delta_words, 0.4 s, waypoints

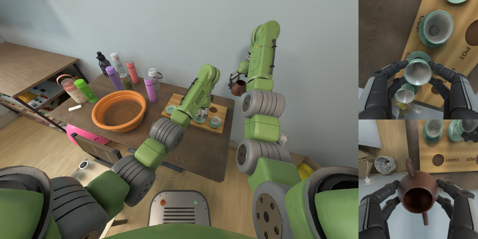R 338 434 553, 0 100 0, -92 0 38, 72, tips 19 -45 147, 18 44 147, -18 43 147, -18 -44 147. L 127 552 458, 0 100 0, -1 0 100, 38, tips 18 27 146, 18 -28 146, -18 -27 147, -18 27 146. Base. Head 0 53. Camera 1385, 0 80 60, 100 0 0

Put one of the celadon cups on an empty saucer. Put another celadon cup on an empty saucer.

R up 1 close 15t500508500i500486499m500487499r500515499 L down 7 near 1 close 15t500491498i501513497m501511498r501487497 B500500500
